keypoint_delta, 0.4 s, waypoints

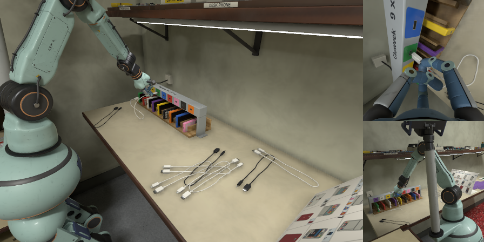R -171 404 1117, 36 80 47, -79 53 -30, 10, tips 0 29 102, 6 0 142, -4 0 142. Base. Camera 536, 0 46 89, 100 -1 0

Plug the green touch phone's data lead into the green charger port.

R501501501504497501495503498t500500500i485495490m513495492 B500500500
